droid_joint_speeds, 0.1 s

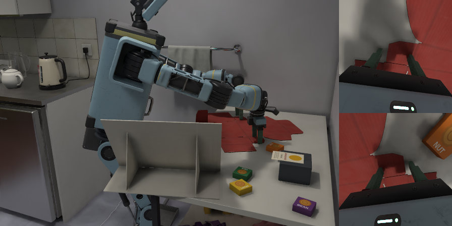R joints 85 18 -86 58 73 -73 46, 596 -143 18, 7 3 -100, -7 -100 -4, 70. L joints 73 12 -47 48 45 -85 18, 623 189 17, 6 -6 -100, -8 -100 5, 70. Torso joints 477. Base. Camera -4 -1497 641, 12 94 -32, 99 -14 -3

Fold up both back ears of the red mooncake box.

[-0.10, -0.08, 0.04, -0.20, -0.01, 0.03, -0.12, 0.37, 0.04, -0.13, -0.02, -0.39, 0.00, 0.17, -0.15, 0.37, 0.011, 0.000, 0.000, 0.00]
